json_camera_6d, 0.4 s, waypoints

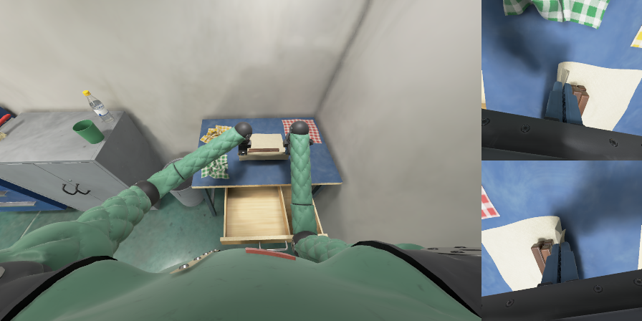R 274 -50 945, -1 45 89, 2 89 -45, 2. L 9 -45 941, -1 45 89, -1 -89 45, 2. Base. Camera 1654, 0 -58 -81
{"right": {"position": [0.274, -0.050, 0.945], "rotation": [1.000, -0.012, 0.016, 0.018, 0.893, -0.450], "gripper": 0.002}, "left": {"position": [0.009, -0.045, 0.941], "rotation": [-1.000, 0.005, -0.013, -0.010, -0.894, 0.448], "gripper": 0.002}, "base": [0.000, 0.000, 0.000]}

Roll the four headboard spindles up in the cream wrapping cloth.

{"right": {"position": [0.273, -0.096, 0.973], "rotation": [1.000, -0.010, 0.017, 0.018, 0.860, -0.511], "gripper": 0.001}, "left": {"position": [0.009, -0.091, 0.969], "rotation": [-1.000, 0.003, -0.015, -0.010, -0.864, 0.503], "gripper": 0.001}, "base": [0.000, 0.000, 0.000]}
